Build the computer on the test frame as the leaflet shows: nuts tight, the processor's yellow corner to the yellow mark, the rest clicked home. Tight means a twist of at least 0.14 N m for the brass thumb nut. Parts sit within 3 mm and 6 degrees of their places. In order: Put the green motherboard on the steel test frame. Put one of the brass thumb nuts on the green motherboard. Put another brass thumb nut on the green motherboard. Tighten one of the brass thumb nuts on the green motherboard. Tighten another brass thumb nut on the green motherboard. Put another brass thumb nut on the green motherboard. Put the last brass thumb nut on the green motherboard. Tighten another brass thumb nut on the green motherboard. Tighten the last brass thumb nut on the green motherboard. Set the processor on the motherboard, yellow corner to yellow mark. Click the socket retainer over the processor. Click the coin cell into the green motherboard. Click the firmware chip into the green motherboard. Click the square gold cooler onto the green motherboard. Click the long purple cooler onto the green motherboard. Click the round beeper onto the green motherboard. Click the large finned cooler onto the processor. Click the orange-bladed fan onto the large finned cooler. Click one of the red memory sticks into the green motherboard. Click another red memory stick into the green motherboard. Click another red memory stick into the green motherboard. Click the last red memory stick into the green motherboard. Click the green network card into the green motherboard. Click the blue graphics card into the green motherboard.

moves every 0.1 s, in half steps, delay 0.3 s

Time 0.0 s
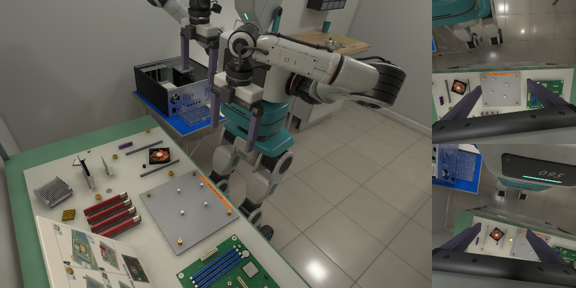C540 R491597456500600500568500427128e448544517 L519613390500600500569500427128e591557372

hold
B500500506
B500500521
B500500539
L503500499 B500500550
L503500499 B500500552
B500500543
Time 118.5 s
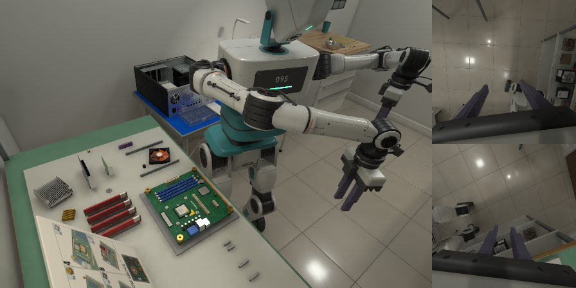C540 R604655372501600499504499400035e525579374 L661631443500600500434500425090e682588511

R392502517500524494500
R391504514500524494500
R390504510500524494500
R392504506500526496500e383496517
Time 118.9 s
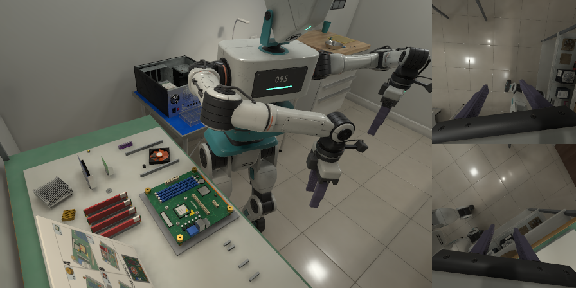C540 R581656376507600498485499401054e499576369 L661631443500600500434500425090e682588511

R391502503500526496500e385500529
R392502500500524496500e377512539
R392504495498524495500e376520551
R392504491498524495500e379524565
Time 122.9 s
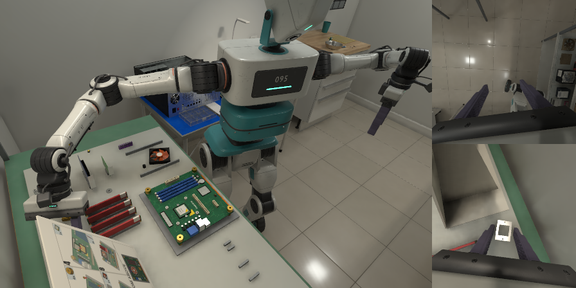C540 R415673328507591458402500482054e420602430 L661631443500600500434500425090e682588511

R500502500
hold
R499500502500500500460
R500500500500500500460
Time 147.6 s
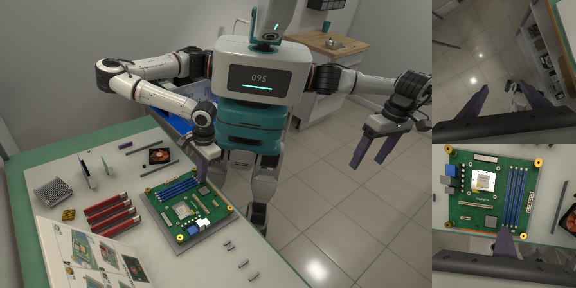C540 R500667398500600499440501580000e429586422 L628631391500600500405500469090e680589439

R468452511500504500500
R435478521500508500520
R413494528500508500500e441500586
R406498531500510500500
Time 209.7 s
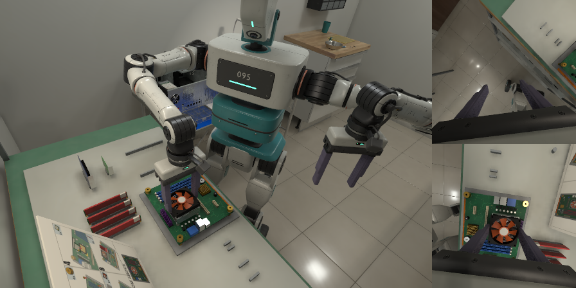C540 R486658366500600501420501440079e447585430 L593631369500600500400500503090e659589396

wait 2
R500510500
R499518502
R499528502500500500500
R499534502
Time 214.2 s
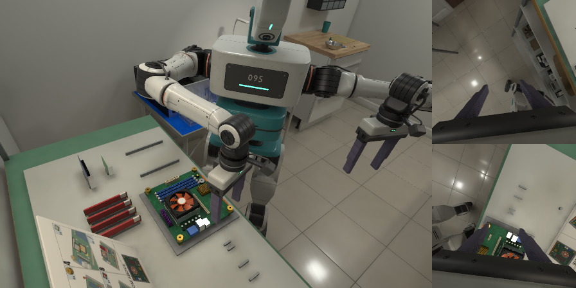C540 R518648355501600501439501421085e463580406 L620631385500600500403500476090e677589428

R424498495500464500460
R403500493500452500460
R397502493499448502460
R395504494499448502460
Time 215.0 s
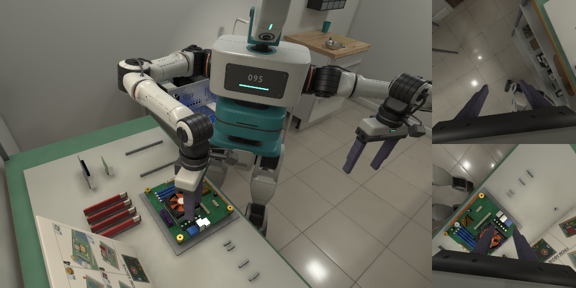C540 R493648353500600500477500403045e447581413 L621631385500600500403500476090e677589429

R400528492499450502500
R400534492499450502500
R402534493499450502500
R410534494499454502500
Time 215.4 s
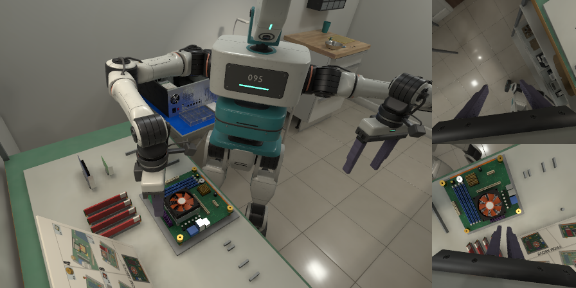C540 R470650351501600500517500402015e437584420 L621631385500600500403500476090e677589429

R422532495499460502500
R454530497499476502500
R486526498
R500514500
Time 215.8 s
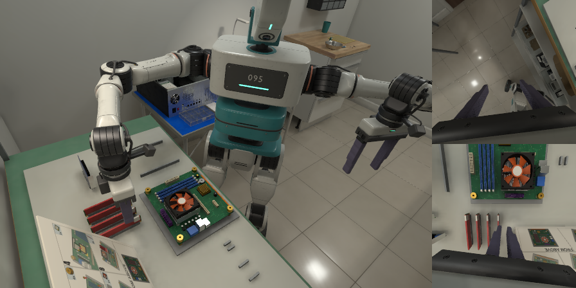C540 R447658350501600500554499416015e431590424 L620631385500600500403500476090e677589429

R502506501
hold
hold
hold
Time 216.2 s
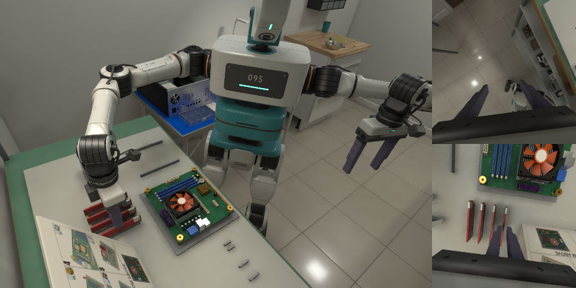C540 R443663350500600499560499420015e431591424 L621631385500600500403500476090e677589429

R499508502
R499518502502500501500
R499526502
R500528500
R498520499
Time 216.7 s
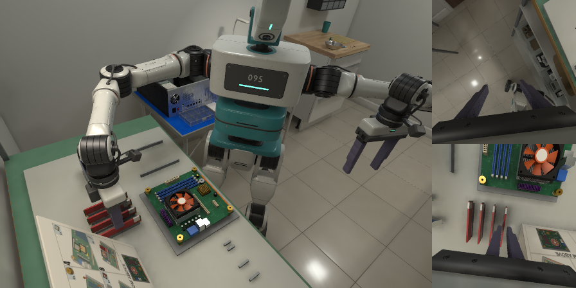C540 R443664350500600500560500420015e431592424 L621631385500600500403500476090e677589428

R500510500
hold
hold
hold
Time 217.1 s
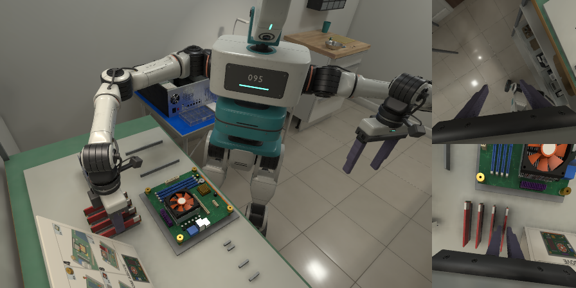C540 R443669350500600500560500420015e432594424 L620631385500600500403500476090e677589428

R498500499500500500485
hold
hold
R502500501
hold
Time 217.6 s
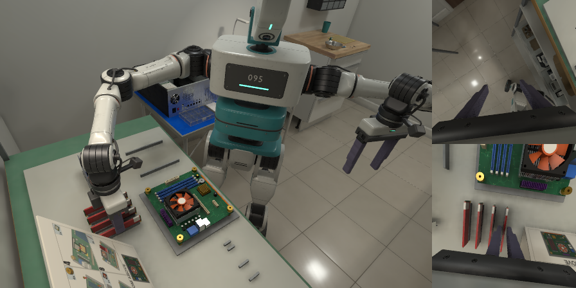C540 R442669350500600500560500420015e432594424 L621631385500600500403500476090e677589428

hold
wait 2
R500492500
R500480500
R500466500
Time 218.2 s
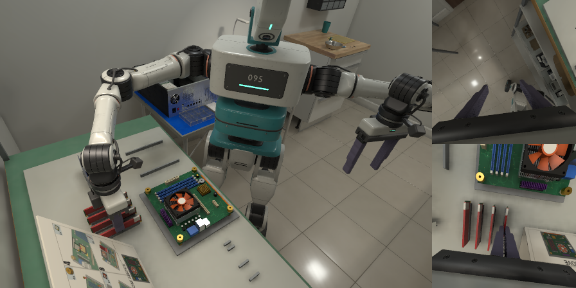C540 R443669350500600500560500420003e432594424 L621631385500600500403500476090e677589428

R505458504
R527458524e484474517
R553462545e475470529
R570464561501500498500
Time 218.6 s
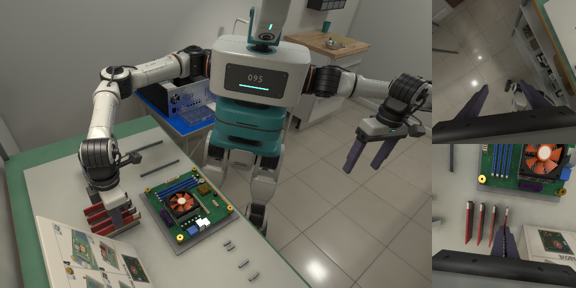C540 R443664350500600500560500420003e431592424 L621631385500600500403500476090e677589428

R578464568
R580464569
R582468570
R584486570
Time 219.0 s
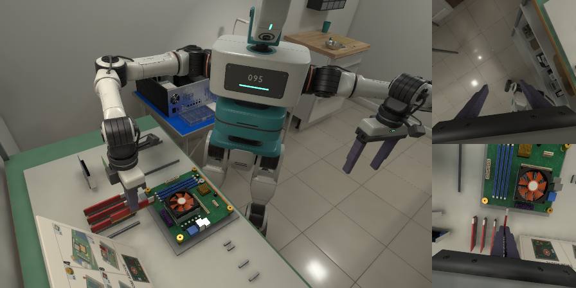C540 R457655362500600499560500420003e426586431 L621631385500600500403500476090e677589428

R584508570
R575528565
R563538553
R537538530
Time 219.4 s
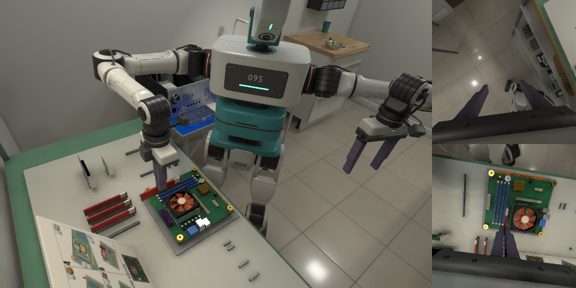C540 R474651377499600499560500420003e424584433 L621631385500600500403500476090e677589428

R511530509
R502516501
hold
hold
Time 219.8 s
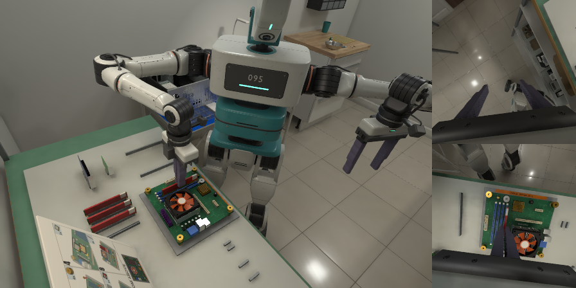C540 R483659385500600500560500420003e425587432 L621631385500600500403500476090e677589428

R498500499
hold
hold
hold
R498504499499500504500
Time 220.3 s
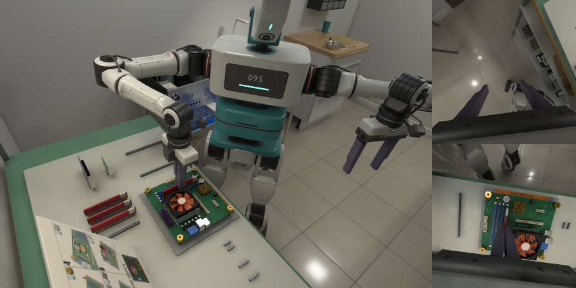C540 R483659385500600500560500420003e425587432 L621631385500600500403500476090e677589428

R497506497496500505500
R499510497
R500514500
R501510503
R504504501
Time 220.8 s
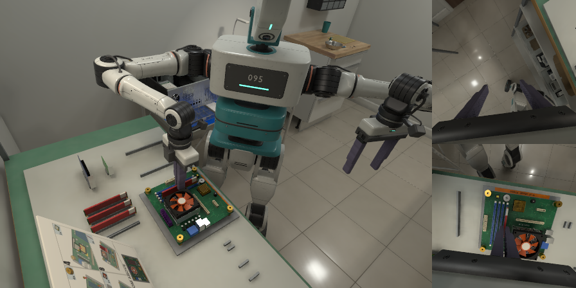C540 R483661384498600498560500420003e425588432 L621631385500600500403500476090e677589428

R502504501503500497500
R502506501504498495500
R500506500
R498508499501500498500
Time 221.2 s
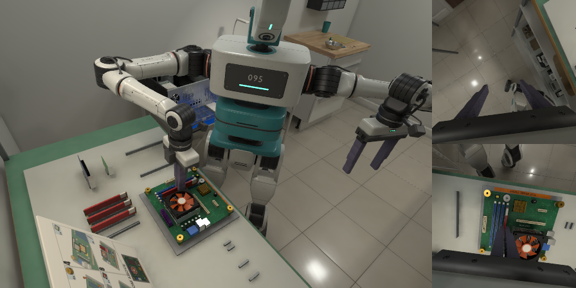C540 R483662384498600499560500420003e425588431 L621631385500600500403500476090e677589428

hold
hold
hold
R498512499e500496500
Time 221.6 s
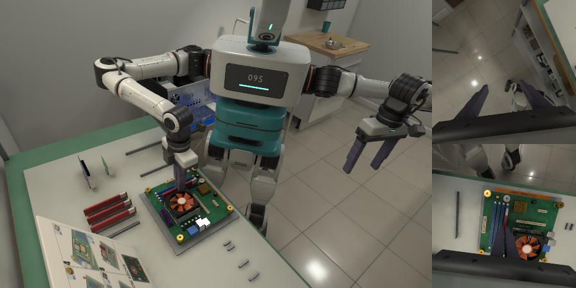C540 R483663384500600500560500420003e424589432 L621631385500600500403500476090e677589429

R497520501
R497528501
R497536501
R497536501
hold
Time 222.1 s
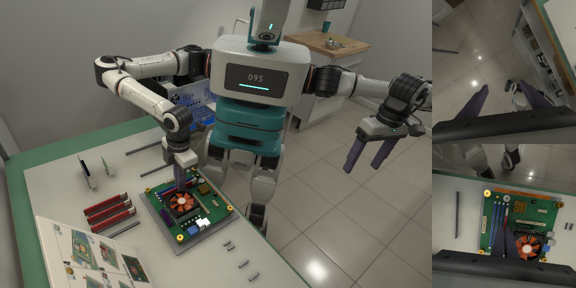C540 R483663384500600499560499420003e425588432 L621631386500600499403500476090e677588428

hold
R499520502
R500504500
R500502500
R500502500500500500510
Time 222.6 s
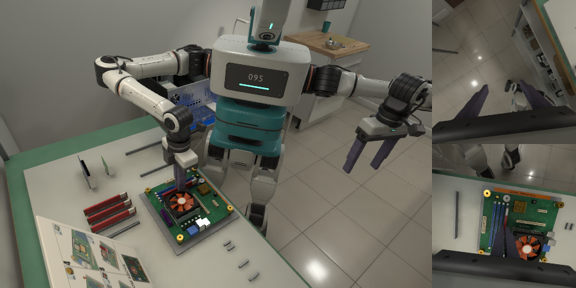C540 R483663384500600499560499420003e425588432 L621631386500600499403500476090e677589429

R500502500500500500506
hold
hold
hold
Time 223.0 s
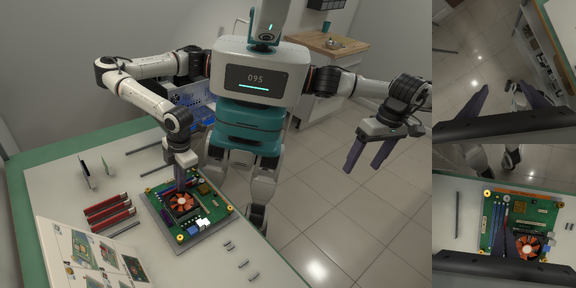C540 R483663384500600500560500420003e425588432 L621631385500600500403500476090e677589428

hold
R500492500
R498480499
R488460493
R473446482
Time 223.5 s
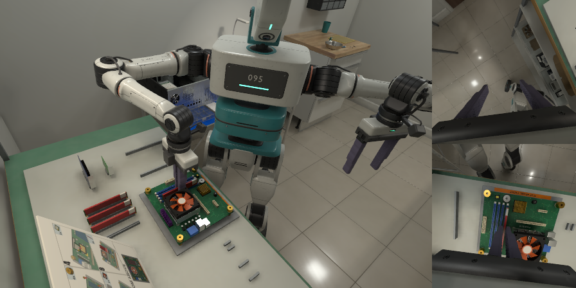C540 R483663384500600500560500420009e425588432 L621631385500600500403500476090e677589428

R450456469
R431478457500500500506
R421500451
R419512450
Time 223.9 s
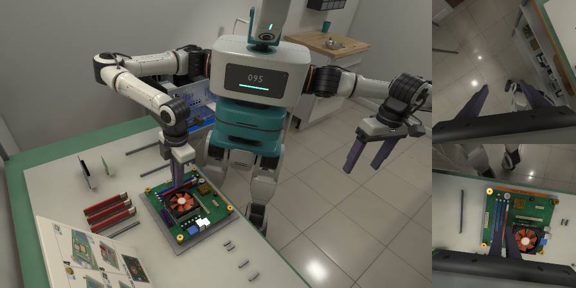C540 R479654382500600500560500420009e423585434 L621631385500600500403500476090e677589428

R418518452
R419520450
R419520450
R421518451
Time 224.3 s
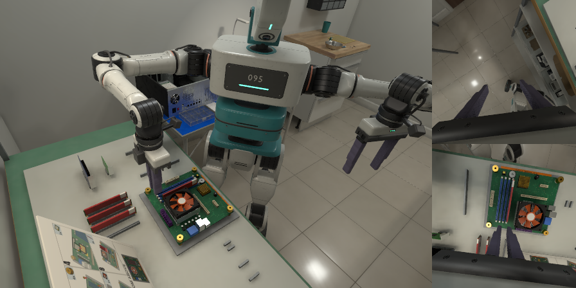C540 R461654371501600500560500420015e422587435 L621631385500600500403500476090e677589429

R427518456
R438518460
R464522477
R490522492e503500499
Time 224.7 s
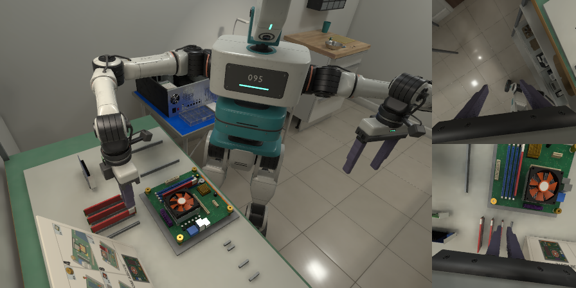C540 R444658361501600501560500420015e424589433 L621631385500600500403500476090e677589429

R499514497
R501504498
R500502500
hold
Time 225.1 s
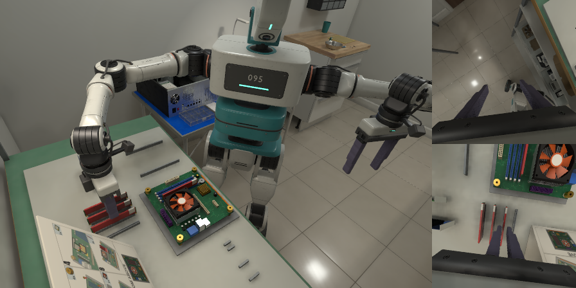C540 R437663357500600500560500420015e425590431 L621631385500600500403500476090e677589428

hold
hold
R499508502
R500518504
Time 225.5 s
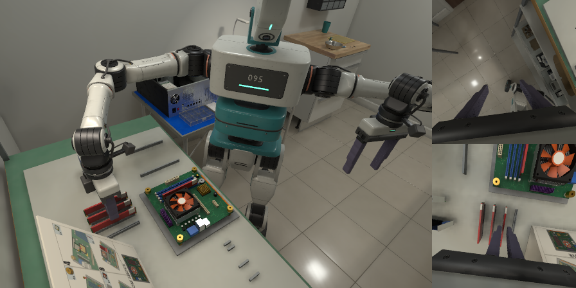C540 R437663357500600500560500420015e425590431 L621631385500600500403500476090e677589428

R499526504
R499528502
R500522500
R500510500
R500502500
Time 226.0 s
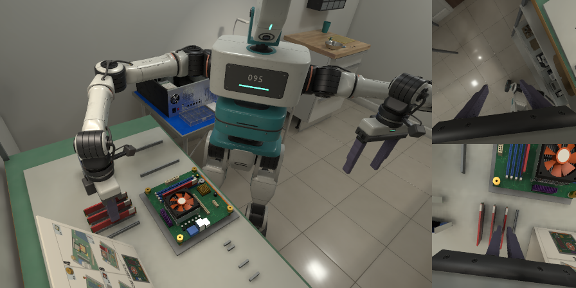C540 R437667357500600500560500420015e425592431 L621631385500600500403500476090e677589428

R500500500500500500485
hold
hold
hold
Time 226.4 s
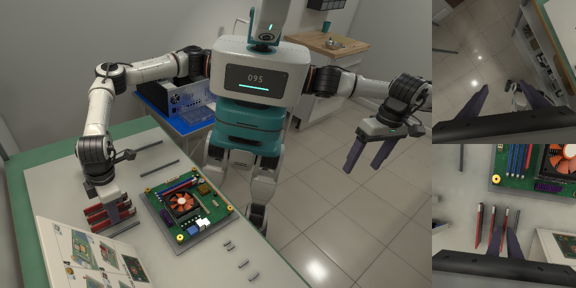C540 R437669357500600500560500420015e425593431 L621631385500600500403500476090e677589428

hold
hold
hold
hold
R500492500
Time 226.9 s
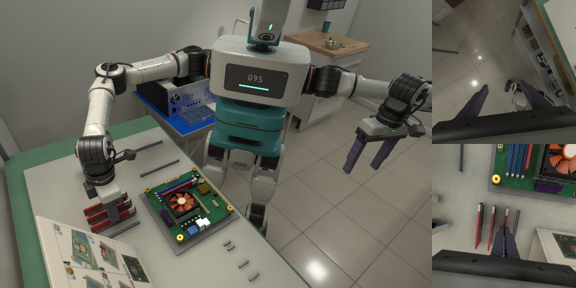C540 R437669357500600500560500420003e425593431 L621631385500600500403500476090e677589428

R500480500
R500466500
R505458504
R528460522
R553464541
R571464554
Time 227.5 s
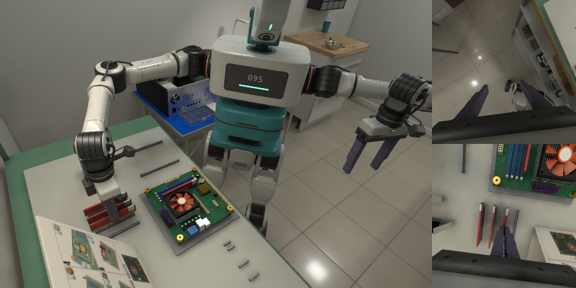C540 R437664357500600500560500420003e425590432 L621631385500600500403500476090e677589428

R579466560
R582480563
R584494564
R585504567
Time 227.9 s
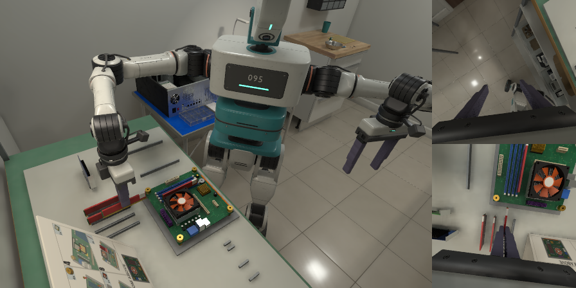C540 R449656366499600499560500420003e421586437 L621631385500600500403500476090e677589428

R586508565e500494500
R579512560
R568518551
R541522532
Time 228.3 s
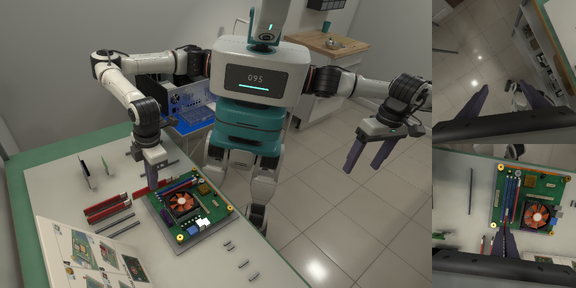C540 R465654379499600499560500420003e420586439 L621631385500600500403500476090e677589428

R515524510
R502516501
R498506499
hold
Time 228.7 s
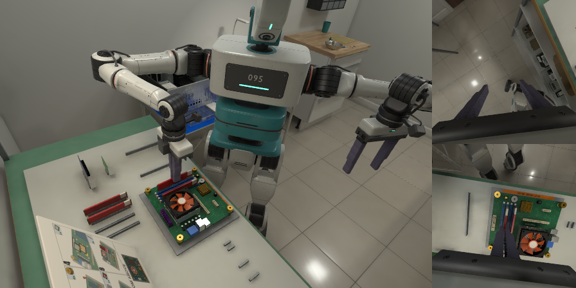C540 R479658389500600500560500420003e421587437 L621631385500600500403500476090e677588428

hold
hold
R499502497499500502500
R499504497496500505500
R499510497
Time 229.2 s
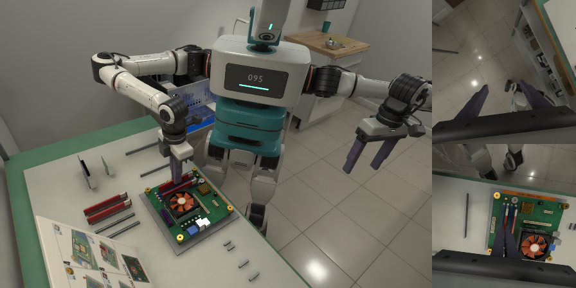C540 R479660389500600500560500420003e421587437 L621631385500600500403500476090e677588429

R500512500
R502510501
R503506503
R504504501503500497500
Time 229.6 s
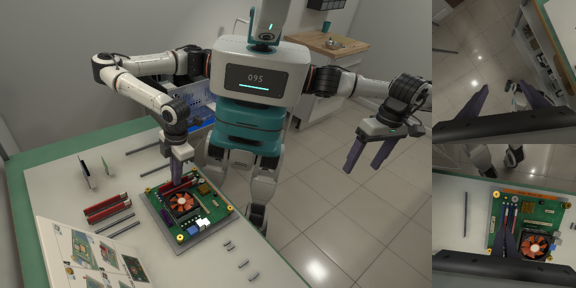C540 R479662389498600498560500420003e421588437 L621631385500600500403500476090e677588429

R502504501504500495500
R500506500
hold
R498502499
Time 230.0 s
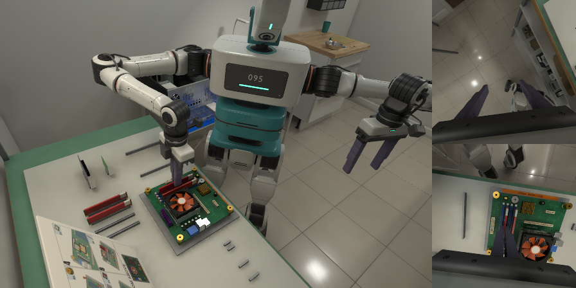C540 R479662389499600499560500420003e421588436 L621631385500600500403500476090e677588429

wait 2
R498512499
R498520499
R497528501
R497536501
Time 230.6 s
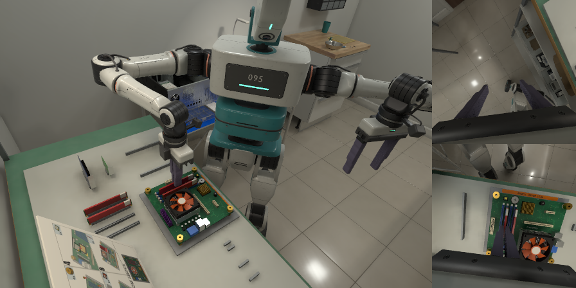C540 R479663389500600499560500420003e421589437 L621631385500600500403500476090e677588429

R497536503503500499500
hold
hold
hold
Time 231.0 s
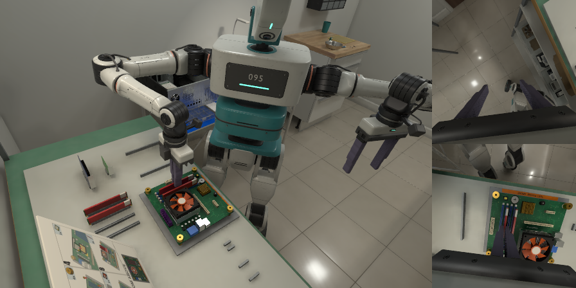C540 R479663389500600499560499420003e421589437 L621631386500600499403500476090e677588429

R499518502
R500504500
R500500500
R500500500501500498510
R500500500501500498506
hold
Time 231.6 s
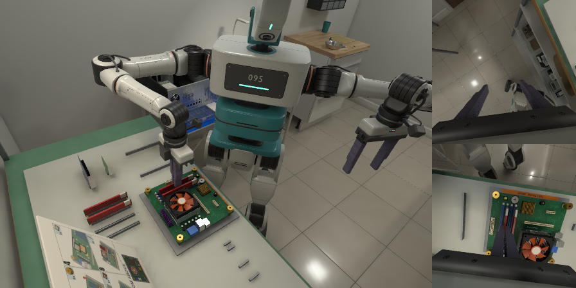C540 R479663389500600500560500420003e421589437 L621631385500600500403500476090e677589429

hold
hold
hold
hold
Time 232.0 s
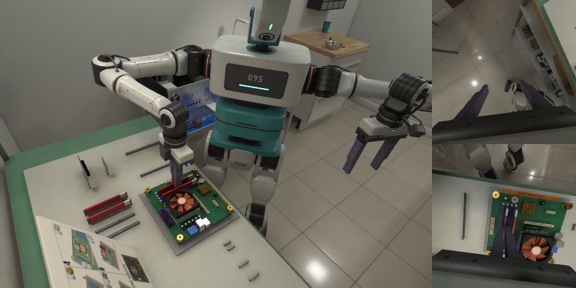C540 R479663389500600500560500420013e421589437 L621631385500600500403500476090e677588428

hold
R500488500
R494472498
R472460484
R444458469
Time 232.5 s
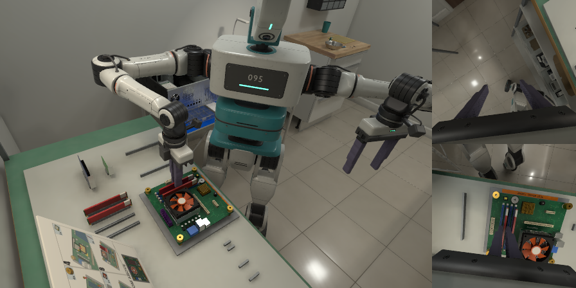C540 R479663389500600500560500420009e421589437 L621631385500600500403500476090e677588428

R422474458e490484520
R409494453500500500506e491492518
R404508450e494504510
R402514450e496512505
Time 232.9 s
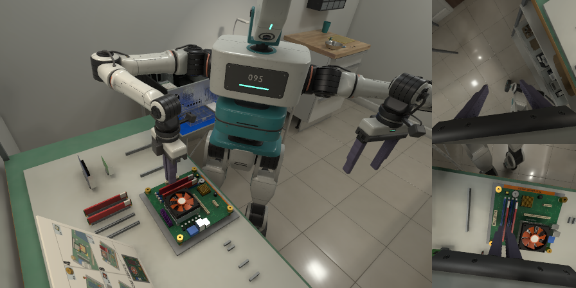C540 R471655385501600500560500420009e419585440 L621631385500600500403500476090e677589429

R403516448
R406516449
R414518452
R424520459
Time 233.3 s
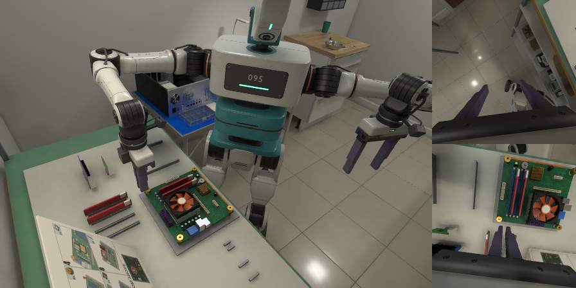C540 R450656374501600501560500420015e418587442 L621631385500600500403500476090e677588429

R454524475
R487524490
R501516498
hold
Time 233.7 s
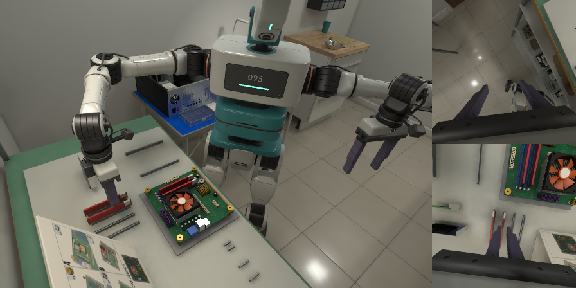C540 R432660364501600501560500420015e420590438 L620631385500600500403500476090e677588429

hold
hold
hold
R502508501499500502500
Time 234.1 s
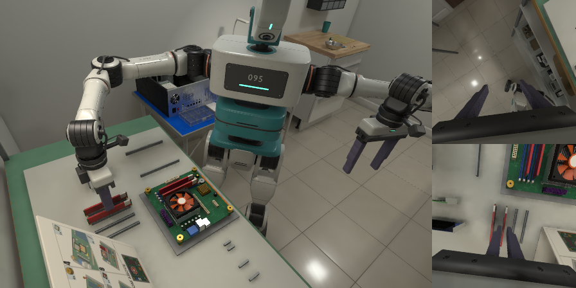C540 R431663364501600500560500420015e420590438 L621631385500600500403500476090e677588429

R501518503
R501520503
R499514502
R500510500
R500506500
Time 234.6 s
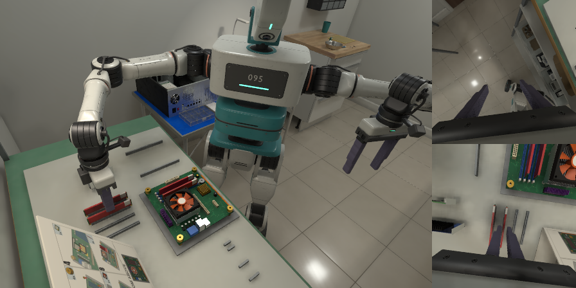C540 R432665364500600500560500420015e420591438 L621631385500600500403500476090e677588429

hold
R500500500500500500485
hold
hold
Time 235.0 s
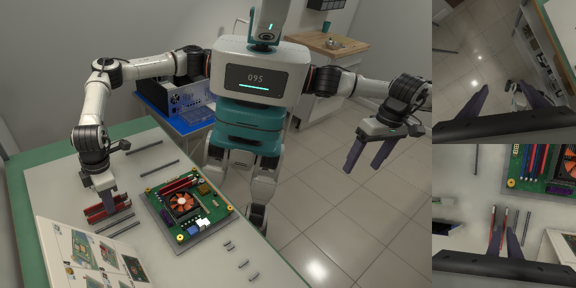C540 R432667364500600500560500420015e420592438 L621631385500600500403500476090e677588429

hold
hold
hold
hold
hold
